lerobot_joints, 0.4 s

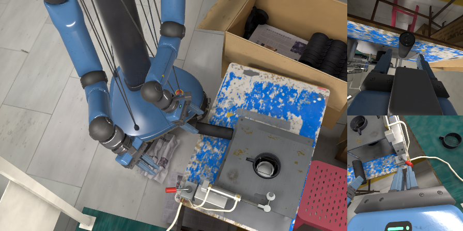R joints 11 19 105 28 -87 147, 647 -222 932, 61 35 -71, 50 -87 0, 12. L joints -42 19 88 -44 -100 -104, 533 11 836, 48 48 -73, -70 71 0, 70. Torso joints 610. Camera 1080 -265 2092, -43 15 -89, 49 86 -9
{"right_j1.pos": 11.2, "right_j2.pos": 19.2, "right_j3.pos": 104.6, "right_j4.pos": 27.8, "right_j5.pos": -87.2, "right_j6.pos": 146.7, "right_grip.pos": 13, "left_j1.pos": -42.1, "left_j2.pos": 18.7, "left_j3.pos": 88.2, "left_j4.pos": -43.7, "left_j5.pos": -100.3, "left_j6.pos": -104.1, "left_grip.pos": 74, "t1.pos": 610.4}

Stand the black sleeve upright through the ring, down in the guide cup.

{"right_j1.pos": 11.2, "right_j2.pos": 19.2, "right_j3.pos": 104.5, "right_j4.pos": 27.8, "right_j5.pos": -87.2, "right_j6.pos": 146.7, "right_grip.pos": 13, "left_j1.pos": -40.8, "left_j2.pos": 18.5, "left_j3.pos": 85.2, "left_j4.pos": -43.4, "left_j5.pos": -97.1, "left_j6.pos": -102.5, "left_grip.pos": 74, "t1.pos": 610.4}
